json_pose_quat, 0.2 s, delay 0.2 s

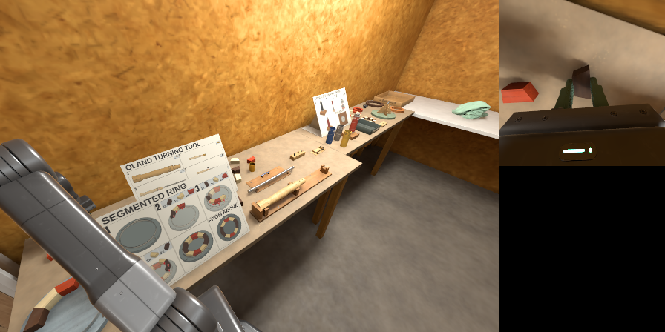R 678 181 27, 0 -1 -100, 35 -94 1, 27. Base. Camera -99 -52 689, 63 -49 -60, -61 -79 0
{"arm": {"position": [0.678, 0.181, 0.027], "rotation": [0.003, 0.984, 0.180, 0.000], "gripper": 0.027}, "base": [0.000, 0.000, 0.000]}

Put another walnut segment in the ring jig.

{"arm": {"position": [0.677, 0.181, 0.061], "rotation": [0.001, 0.975, 0.222, 0.001], "gripper": 0.000}}
